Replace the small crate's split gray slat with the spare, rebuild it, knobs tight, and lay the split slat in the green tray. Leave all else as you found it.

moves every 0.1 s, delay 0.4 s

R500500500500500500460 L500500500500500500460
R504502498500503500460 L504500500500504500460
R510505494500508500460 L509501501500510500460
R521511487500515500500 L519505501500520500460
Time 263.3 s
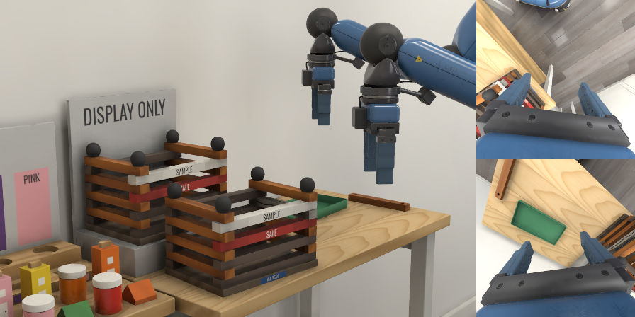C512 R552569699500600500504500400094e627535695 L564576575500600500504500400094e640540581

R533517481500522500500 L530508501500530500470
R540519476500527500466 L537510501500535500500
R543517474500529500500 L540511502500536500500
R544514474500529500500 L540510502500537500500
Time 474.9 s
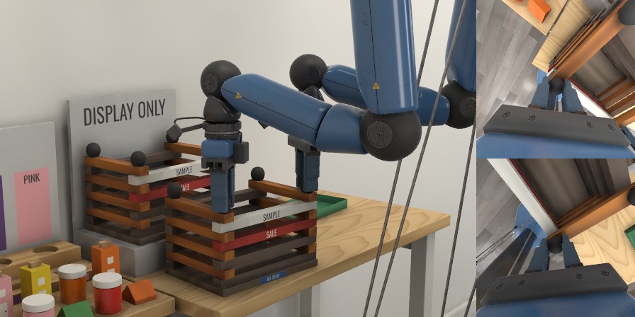C512 R537592620500600500468500595027e614550628 L495592582500600500526500596028e562549542

L500499500500447500500
L500499500500447500500
L500499500500447500500
L500500500500447500500
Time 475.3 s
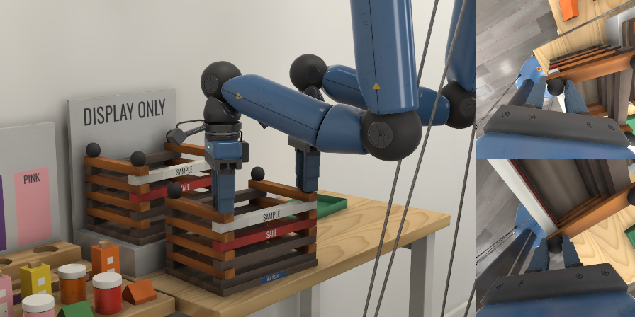C512 R537592620500600500468500595027e614550628 L495592582500600500467500594038e562549542

L500500500500446500500
L500500500500446499500
L500499500500447499500
L500499500500447500500
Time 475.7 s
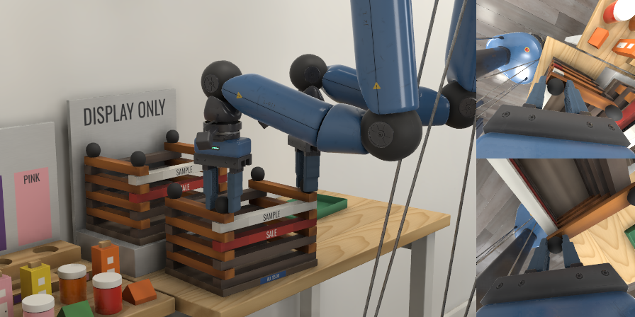C512 R537592620500600500468500595027e614550628 L495592582500600500409499541038e562549542

L500500500500447500500
L501500500500448500500
L500500500500451500500
L500500500500457500462
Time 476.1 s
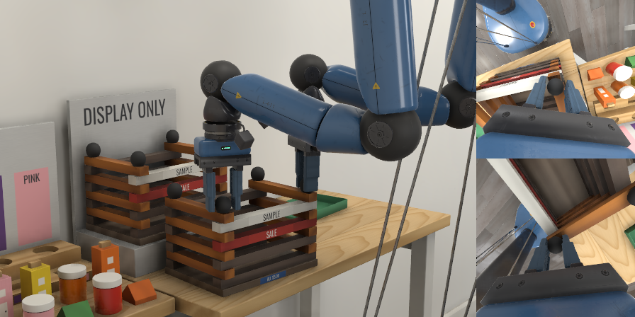C512 R537592620500600500468500595027e614550628 L495592582500600500408500462038e562549542

L500500500500470500500
L500499500500482500500
hold
L500500500500502500500
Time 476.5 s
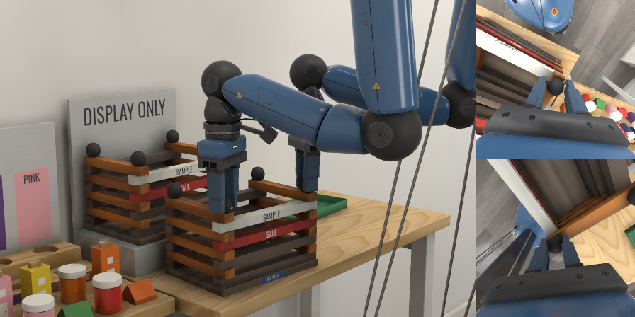C512 R537592620500600500468500595027e614550628 L495592582500600500460500409038e562549542

L500500500500515500500
L500500500500527500500
L500500500500539500500
L500500500500548500500
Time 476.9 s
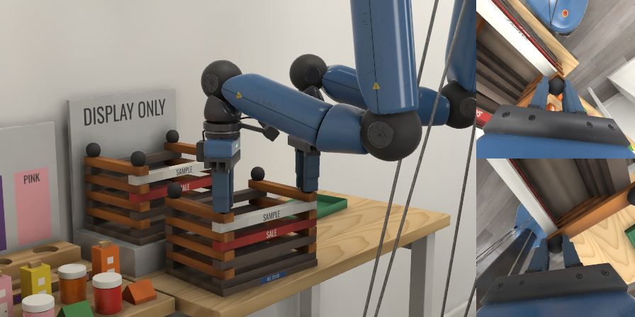C512 R537592620500600500468500595027e614550628 L495592582500600500481500402028e562549542

L500500500500552500500
L500500500500554500500
L500500500500554500500
L500500500500554500500
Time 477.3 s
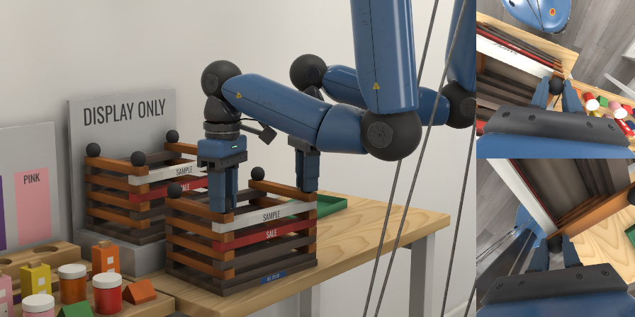C512 R537592620500600500468500595027e614550628 L495592582500600500439500421028e562549542

L500500500500554500500
L500500500500554500500
L500500500500554500500
L500500500500553500500
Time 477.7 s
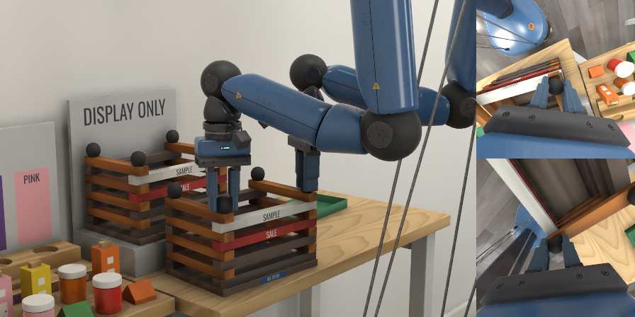C512 R537592620500600500469500595027e614550628 L495592582500600500401500487029e562549542

L501500500500553500500
L501500500500554500500
L501500500500555500500
L500500500500554500500
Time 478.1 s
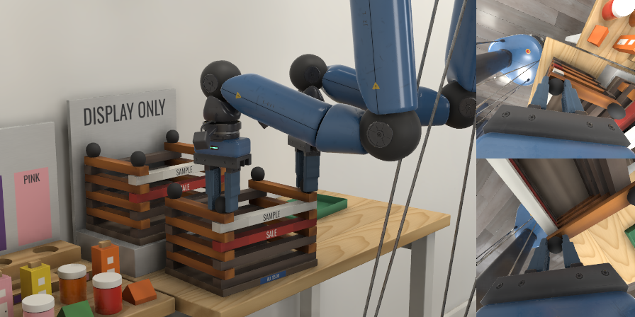C512 R537592620500600500469500595027e614550628 L495592582500600500416500555028e562549542

L500500500500545500500
L500500500500534500500
L500500500500520500500
L500500500500508500500
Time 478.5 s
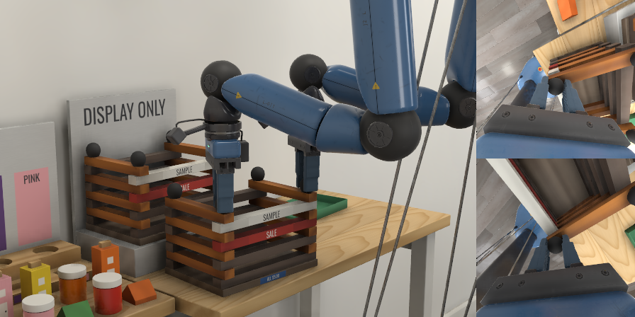C512 R537592620500600500469500595027e614550628 L495592582500600500490500600030e562549542

hold
hold
R500500500500500500518 L500500500500502500540
L500500500500502500540
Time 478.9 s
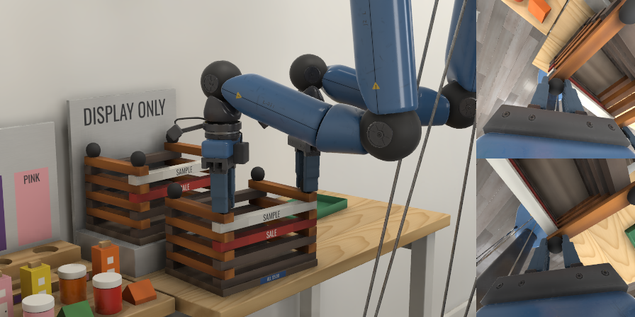C512 R537592620500600500469500595027e614550628 L495592582500600500530500595028e562549542

L500500500500501500540
L500500500500501500540
L500500500500501500531
hold
hold
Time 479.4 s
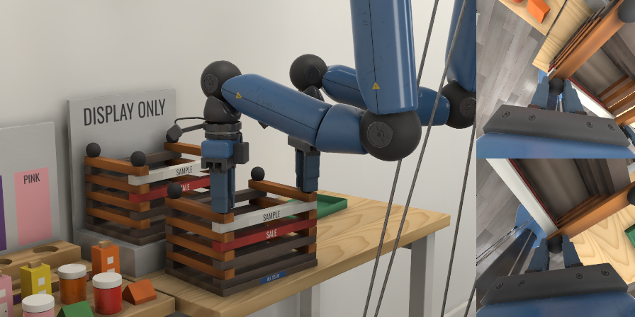C512 R537592620500600500469500595029e614550628 L495592582500600500531500595032e562549542

hold
R500496500 L500496500
R500489500 L500489500
R500483500 L500483500
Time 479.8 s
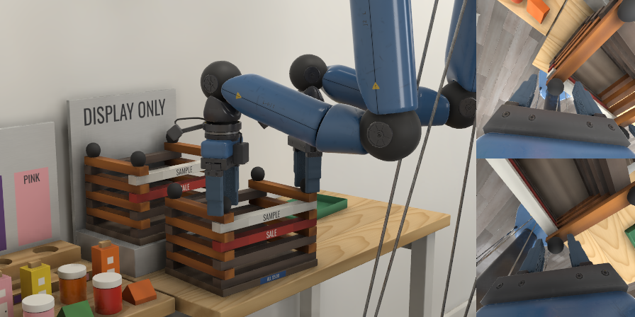C512 R537592620500600500469500595045e614550628 L495592582500600500532500595070e562549542

R500481500 L500481500
R499486503500496500500 L504484499
R496493510500488500500 L511491496
R490497521500477500500 L522494492
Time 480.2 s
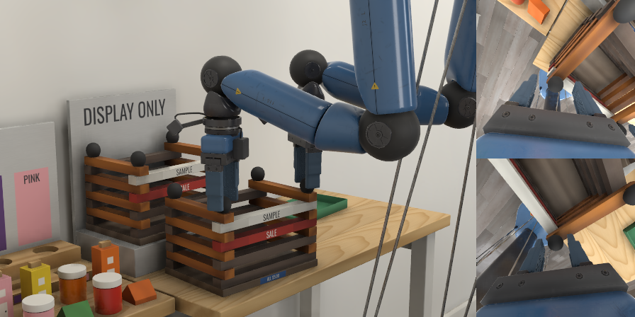C512 R537588620500600500469500595045e614550628 L495589582500600500532500595070e562549542

R484498533500465500500 L534493487
R480496542500456500500 L539493485
R479494545501453500500 L538496486
R478494547501453500500 L531501489
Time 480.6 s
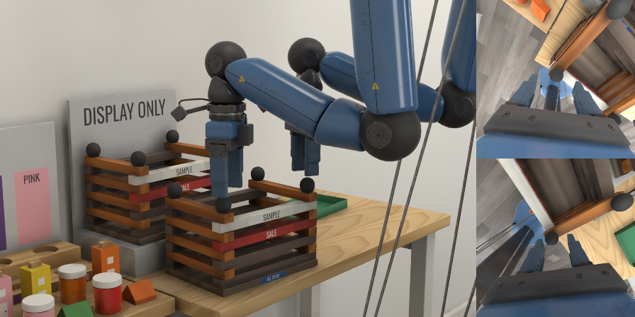C512 R535584623500600500457500590045e612550628 L498583580500600500532500595070e562549542

R477495547500453500500 L523506492
R477503546500452500500 L515508495
R478519545501452500500 L507506497
R481534540501453501500 L503503499
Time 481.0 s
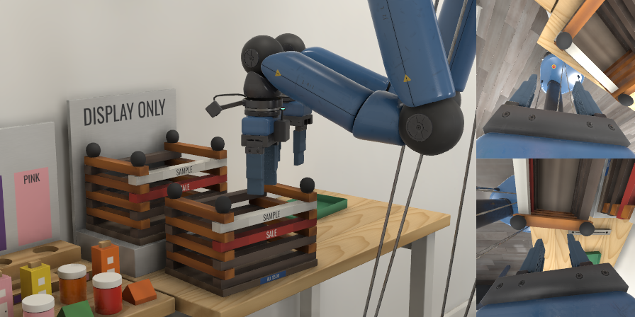C512 R526582641500600500411500545045e603548631 L514581574500600500532500595070e575545531

R485545533501454501500
R488550525501460501500
R491552517500470501500
R495549509500482500500
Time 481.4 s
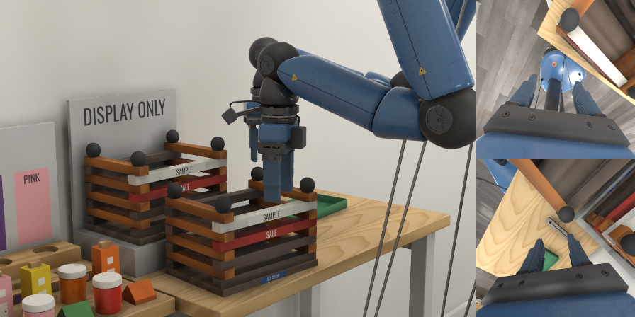C512 R516587661501600500403501475045e592544638 L520584572500600500532500595070e581541524

R498542503501492500500
R500533500501497501500
R500524499
R500514499
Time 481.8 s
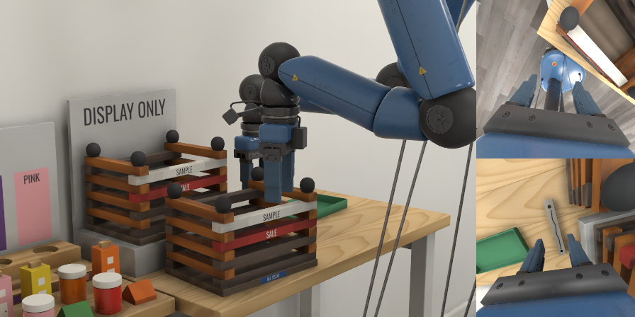C512 R512606671501600499427500432045e586541643 L520584573500600500532500595070e581541524

R500506499
hold
hold
hold
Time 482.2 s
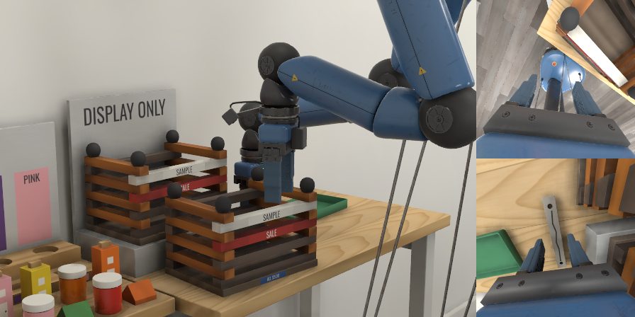C512 R511622672501600500433500426045e583540644 L520584572500600500532500595070e581541524

R500503500
R500507500
R500512500
R500516500
R500516500
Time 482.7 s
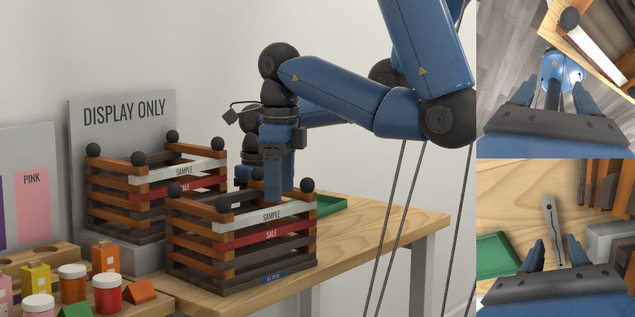C512 R511623672500600500433500426045e582539644 L520584572500600500532500595070e581541524

R500512500500500500460
R500508500500500500460
R501504500500500500460
R500501500500500500460
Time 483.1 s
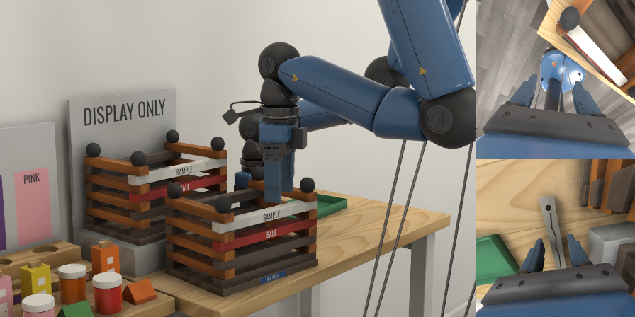C512 R511628672500600500433500426045e580538645 L520584572500600500532500595070e581541524

R500500500500500500471
hold
hold
hold
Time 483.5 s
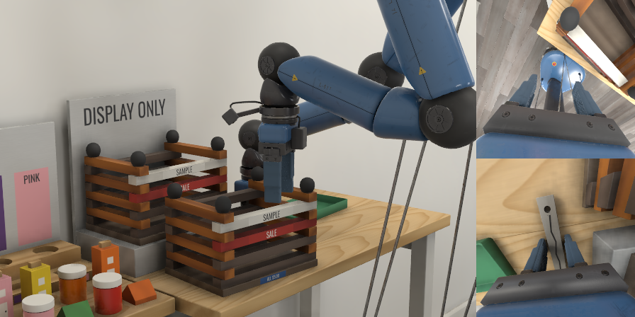C512 R511632672501600500433500426029e577536646 L520584572500600500532500595070e581541524

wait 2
R501493499
R501485500500501500500
R504479506500506500500
R509478514500513500500
R517484526500522500500
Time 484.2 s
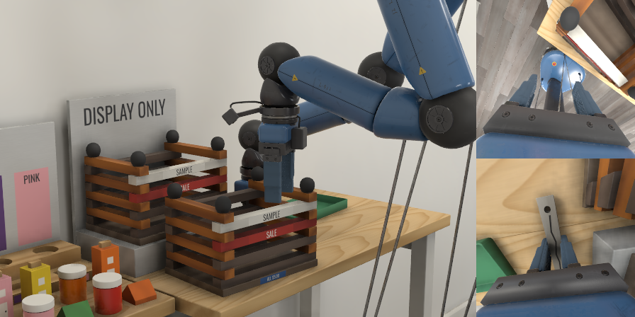C512 R511632672501600500433500426023e577536646 L520584572500600500532500595070e581541524

R523493536500530500500
R527498541500534500500
R528500543500534500500
R528500544500534500500
